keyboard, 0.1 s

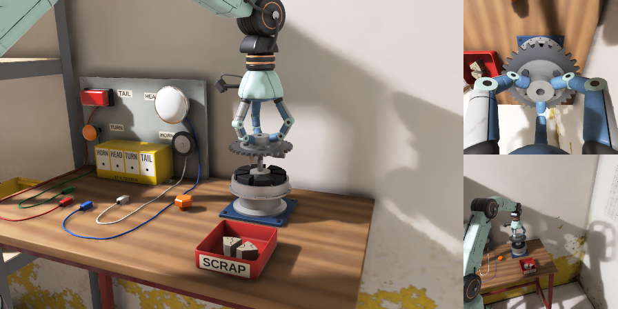R 59 206 815, 1 100 -1, 80 0 61, 34, tips 0 -25 133, 21 13 133, -22 14 133. Camera 365, 0 28 96, 100 1 0

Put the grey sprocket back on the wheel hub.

> x15
